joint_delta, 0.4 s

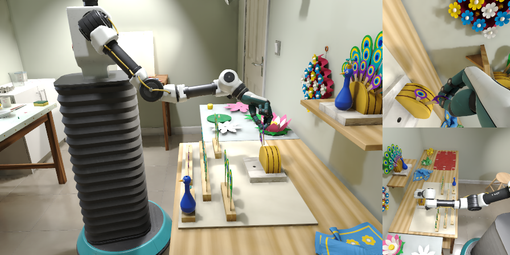R joints 33 16 62 -21 -54 1, 600 -489 957, -2 -57 -82, 98 -16 8, 0, tips 15 41 124, 24 52 125, 6 52 126, -10 43 55, -22 42 51. Torso joints 445. Base. Camera 128 -1397 1332, 19 92 -35, 97 -22 -4

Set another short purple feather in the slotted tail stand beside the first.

R499502485498516507500t502518493i497491497m499491495r500500500l500500500 B500500500
